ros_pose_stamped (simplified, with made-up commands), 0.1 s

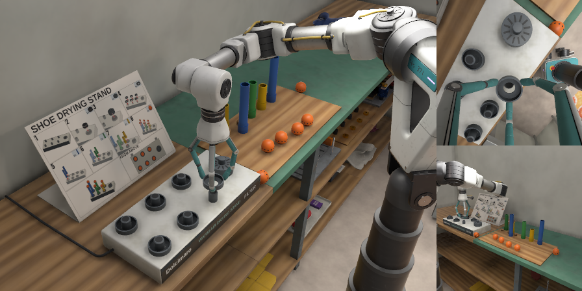R 473 -159 950, -1 0 -100, -77 64 1, 52, tips 0 -33 199, 28 16 199, -28 16 199. Base. Camera 578 773 1742, -10 -80 -58, -99 12 1
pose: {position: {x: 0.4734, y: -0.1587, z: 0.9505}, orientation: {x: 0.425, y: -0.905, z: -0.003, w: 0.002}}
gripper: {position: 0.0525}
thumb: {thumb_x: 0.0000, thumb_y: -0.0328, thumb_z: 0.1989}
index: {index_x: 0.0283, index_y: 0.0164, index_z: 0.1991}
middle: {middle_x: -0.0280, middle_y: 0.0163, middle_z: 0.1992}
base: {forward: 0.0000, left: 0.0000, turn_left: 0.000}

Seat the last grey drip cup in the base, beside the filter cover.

pose: {position: {x: 0.4759, y: -0.1560, z: 0.9321}, orientation: {x: 0.428, y: -0.904, z: -0.005, w: -0.003}}
gripper: {position: 0.0377}
thumb: {thumb_x: 0.0000, thumb_y: -0.0226, thumb_z: 0.1971}
index: {index_x: 0.0154, index_y: 0.0092, index_z: 0.1956}
middle: {middle_x: -0.0148, middle_y: 0.0076, middle_z: 0.1962}
base: {forward: 0.0000, left: -0.0001, turn_left: 0.000}
